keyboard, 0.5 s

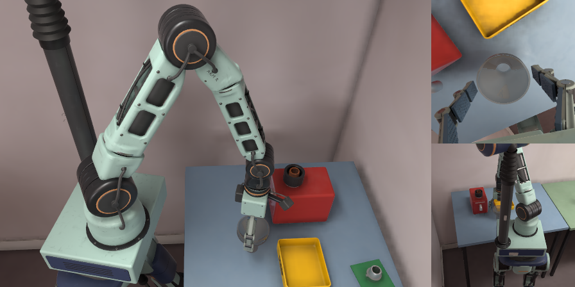R 102 956 640, 0 100 1, -22 1 -98, 108. Base. Camera 1049, 0 70 72, 100 0 0

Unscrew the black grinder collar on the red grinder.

> d2 r37 w4 e9
